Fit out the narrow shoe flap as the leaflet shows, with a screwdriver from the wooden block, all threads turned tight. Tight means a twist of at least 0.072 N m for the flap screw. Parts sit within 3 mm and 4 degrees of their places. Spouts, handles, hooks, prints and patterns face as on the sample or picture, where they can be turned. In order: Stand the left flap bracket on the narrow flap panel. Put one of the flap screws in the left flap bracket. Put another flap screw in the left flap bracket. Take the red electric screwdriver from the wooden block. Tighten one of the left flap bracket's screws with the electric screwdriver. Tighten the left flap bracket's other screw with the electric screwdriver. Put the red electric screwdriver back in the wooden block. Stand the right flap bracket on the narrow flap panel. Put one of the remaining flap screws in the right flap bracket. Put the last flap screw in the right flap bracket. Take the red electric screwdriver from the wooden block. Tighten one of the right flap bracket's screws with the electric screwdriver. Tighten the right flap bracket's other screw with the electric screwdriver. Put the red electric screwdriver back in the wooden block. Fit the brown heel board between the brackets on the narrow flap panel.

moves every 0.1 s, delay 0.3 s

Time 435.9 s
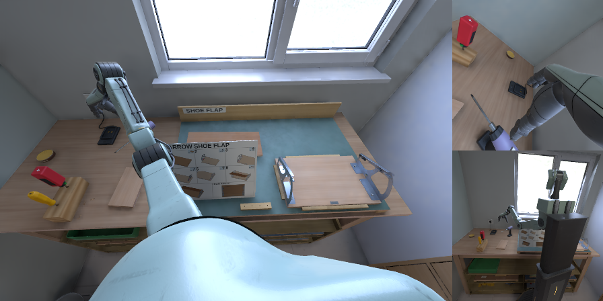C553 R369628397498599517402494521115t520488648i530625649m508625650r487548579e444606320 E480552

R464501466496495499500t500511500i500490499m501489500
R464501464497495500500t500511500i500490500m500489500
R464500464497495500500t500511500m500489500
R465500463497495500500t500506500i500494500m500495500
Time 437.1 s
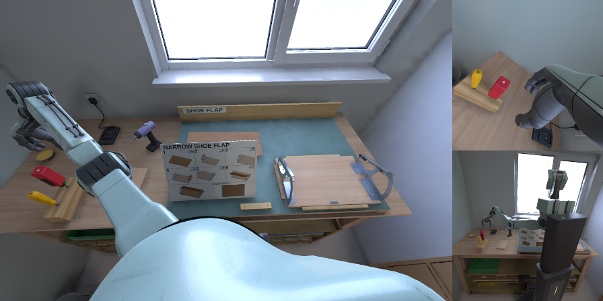C553 R324629350499600503400499499067t520514649i531600650m508599650r487548579e419596302 E480552

R493509485
R497504493i499500500
hold
hold
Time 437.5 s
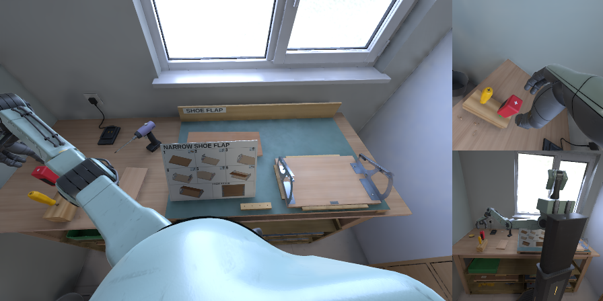C552 R316633338500600500400500494068t520513649i531600650m508600650r487548580e416595297 E480552

hold
hold
R501509500t500503500i500496500m500497500
R501518500t500505500i500495500m500495500
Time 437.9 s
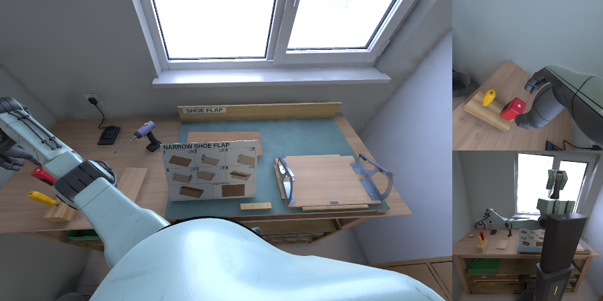C553 R316633337500600500400500494068t520513649i530600650m508600650r487548580e415596297 E480552

R501522500i500495500
R501522501t500502500i500499500m500499500
R501524500t500506500i500497500m500498500r500500498
R501524500t500499500i501500500m500499500r500500499
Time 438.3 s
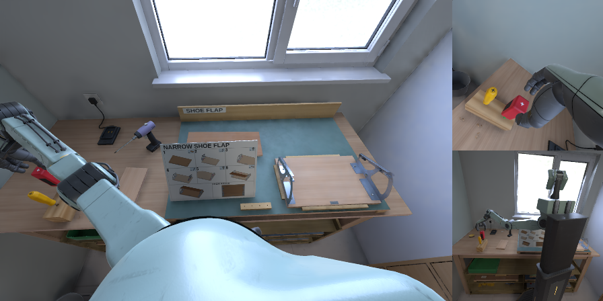C553 R316640337500600500400500494060t520517649i530595650m508596650r487548580e416598296 E480552

R500523500t500503500i500498500m500497500
R500523500t499499500i501500500m500499500r500500501
R500520500i500499500
R500515500
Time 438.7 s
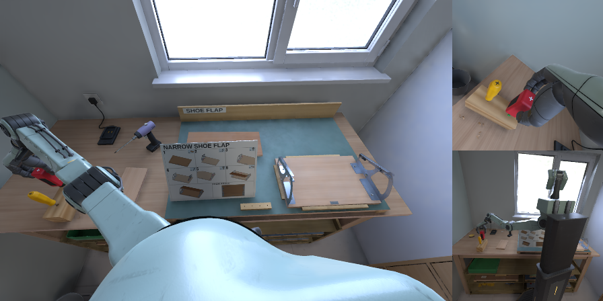C553 R316650337500600500400500494056t520519649i531594650m508594650r487548579e417602296 E480552

R500508500t500499500
hold
hold
hold
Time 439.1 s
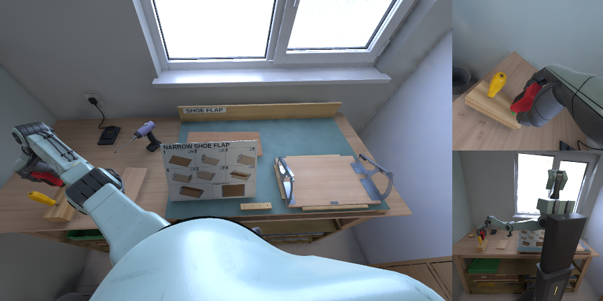C553 R316657337500600500400500494055t519519649i531593650m508593650r487548580e418603295 E480552

Rt500504500i500497500m500497500
Rt500505500i500495500m500495500
Rt500505500
Rt500504500i500495500m500495500
Rt500504500i500495500m500495500
Rt500504500i500495500m500495500
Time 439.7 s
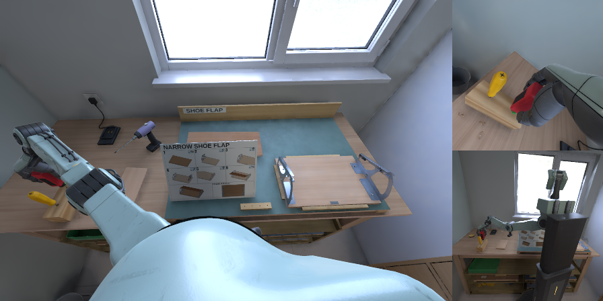C553 R316657337500600500400500494049t519522649i531590650m508590650r487548580e418603295 E480552

Rt500504500i500495500m500495500
Rt500501500i499500500m500499500
Rt501515497i499494499m500494498r500500498
Rt502529491i498487496m499488495r500500496
